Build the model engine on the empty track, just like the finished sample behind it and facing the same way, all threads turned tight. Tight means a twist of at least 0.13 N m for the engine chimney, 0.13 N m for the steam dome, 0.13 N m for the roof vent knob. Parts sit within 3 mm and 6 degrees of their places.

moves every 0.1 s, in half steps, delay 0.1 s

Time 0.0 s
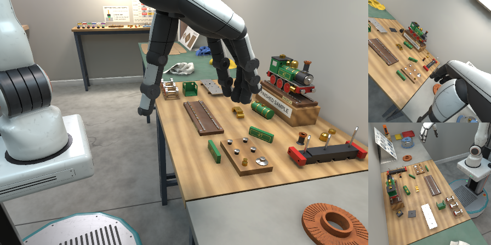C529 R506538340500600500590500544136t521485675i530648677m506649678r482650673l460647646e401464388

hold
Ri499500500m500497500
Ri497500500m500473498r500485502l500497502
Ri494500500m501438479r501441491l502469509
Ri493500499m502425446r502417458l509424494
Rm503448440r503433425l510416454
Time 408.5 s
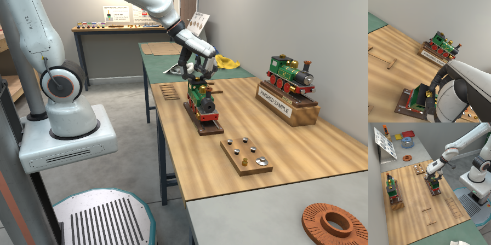C529 R517571458500600500600500502006t520546654i526584656m509564589r485561579l469559572e389475427

Rt501498500i500502500
Rt502495500i499507500m500499505r500499502l500499502
Rt502494501i498509501m500498510r500497509l500499505
Rt502498501i498508502m500498511r500499507l501498505
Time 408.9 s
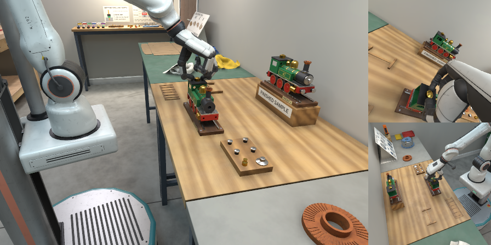C529 R517572458500600500600500502011t522543654i525587655m509564591r486561580l469559573e390475427

Ri499506502m499500508r500499504l502496505
R498502499500496500500t501501500m499500506r500500503l501497505
R501502498500490500500t501501500l501498504
R501500498500482500500r500500503
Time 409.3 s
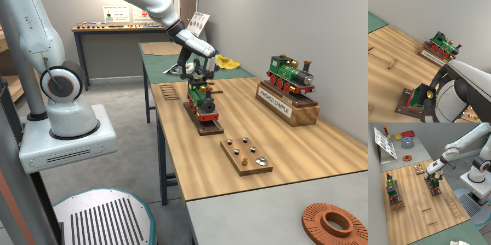C529 R517571458500600500600500503016t524540655i524594656m509562603r486558588l470555580e389475427

R500500500500476500500i499502502r500500503l501500502
R500500500500474500500i499501502m500500501r500500503
R500502500500474500500i500500502r500499502l500501502
R501502498502474501500i500499501r500499502
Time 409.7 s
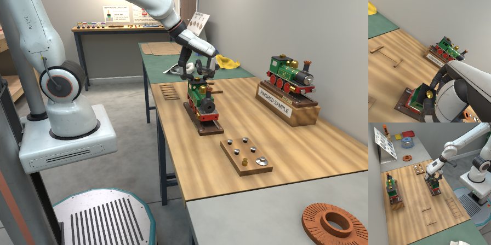C529 R517571458500600500598500519016t524541655i524595657m509561605r486558592l470554583e389475428

R500502500502472501500i500499501
R500502500500470500500i500498501
R500502500500470500500i500498500
R500504500500468503500
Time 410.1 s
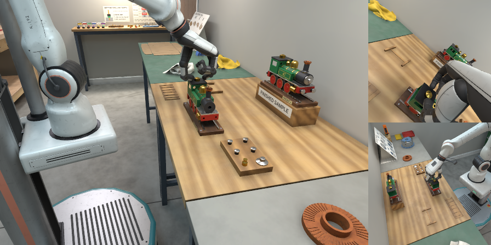C529 R517571458501600499591499541015t525541655i524594658m509561605r486557594l470555585e392475430

R499504502500466503500
R500504500502466501500i500499500
R500504500502470501500
R500502500500478500500
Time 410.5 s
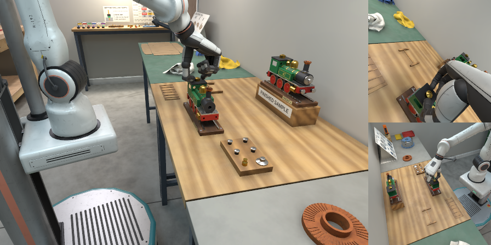C529 R517571459500600499580500560014t525541655i524593657m509561605r486557594l470555585e396474431

R500502500500488500500
R498502499
hold
hold
